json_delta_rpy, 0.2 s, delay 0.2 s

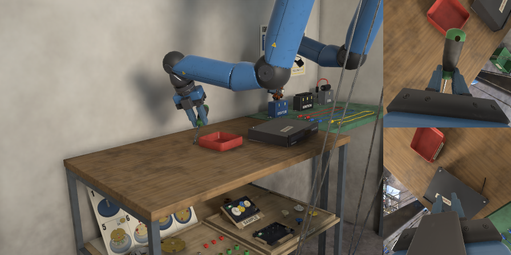R 515 -179 196, -1 34 -94, 78 -58 -22, 22. L 477 247 145, 0 -42 -91, -84 -49 23, 26. Base. Camera -465 1035 427, 76 -61 -24, -63 -77 -4

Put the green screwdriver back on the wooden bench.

{"right": {"position": {"x": 11.5, "y": -27.9, "z": -11.8}, "rotation": {"roll": -5.1, "pitch": -2.1, "yaw": 11.4}}, "left": {"position": {"x": 2.9, "y": 46.9, "z": -3.9}, "rotation": {"roll": 4.8, "pitch": 1.7, "yaw": 6.7}, "grip": 0.00}}
